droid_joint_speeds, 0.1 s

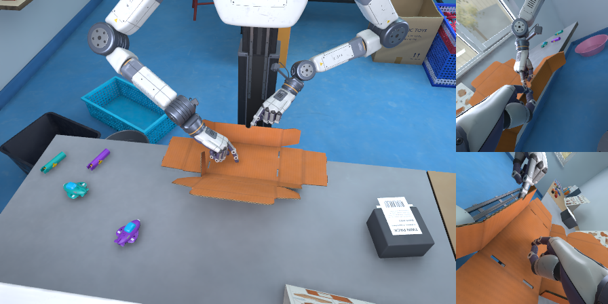R joints 31 46 -77 103 62 -33 -45, 378 -94 771, 18 3 -98, 0 100 3, 0, tips 32 78 95, 28 111 121, 5 40 64, -10 38 59, -22 38 54. L joints -27 41 -52 124 -37 -33 47, 212 56 802, 21 -16 -96, -75 60 -27, 0, tips 33 -78 95, 29 -109 122, 5 -40 64, -10 -38 58, -22 -38 54. Torso joints 799. Base. Camera 1093 57 1608, -67 -11 -74, -14 99 -1

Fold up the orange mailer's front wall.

[-0.01, -0.01, -0.01, -0.03, 0.01, 0.01, -0.02, 1.00, 0.000, 0.000, 0.000, 0.009, -0.008, 0.004, 0.000, 0.000, 0.000, 0.000, 0.000, 0.000, 0.000, 0.000, 0.000, 0.41, -0.10, -0.14, 0.07, 0.58, -0.57, -0.27, 1.00, 0.000, 0.000, 0.000, 0.001, -0.010, -0.007, 0.000, 0.000, 0.000, 0.000, 0.000, 0.000, 0.000, 0.000, 0.000, 0.009, 0.000, 0.000, 0.00]
